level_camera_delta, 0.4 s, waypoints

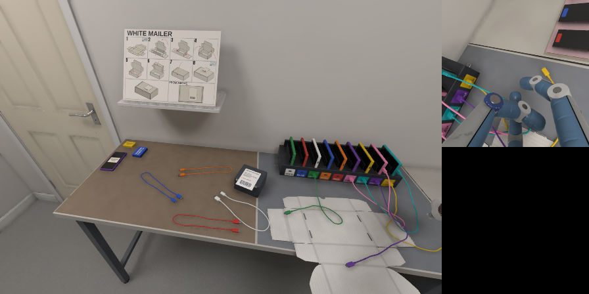R 782 587 420, 66 61 44, -13 67 -73, 23, tips 0 28 102, 14 8 147, -13 7 146. Base. Camera 721, 0 60 80, 100 0 0

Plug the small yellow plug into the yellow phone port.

R526516462510513529499t500500500i500500500m500500500 B500500500
